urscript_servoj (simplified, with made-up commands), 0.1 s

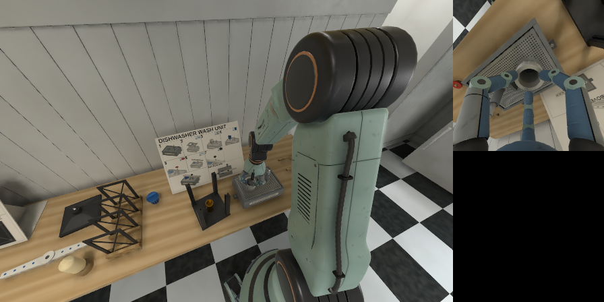R joints 22 15 129 6 28 -41, 334 -138 118, 3 -1 -100, 97 25 2, 42, tips 0 -29 146, 25 15 147, -25 14 146. Torso joints 290. Base. Camera 41 169 724, 61 -35 -71, -50 -86 0
servoj([0.3811, 0.2615, 2.2567, 0.1010, 0.4853, -0.7141])
rq_move(180)
set_thumb([0.000, -0.029, 0.146])
set_index([0.025, 0.015, 0.147])
set_middle([-0.025, 0.014, 0.146])
set_torso([0.290])
set_base([0.000, 0.000, 0.0000])

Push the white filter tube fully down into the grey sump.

servoj([0.3776, 0.2754, 2.2586, 0.1030, 0.4695, -0.7133])
set_thumb([0.000, -0.029, 0.147])
set_index([0.025, 0.014, 0.146])
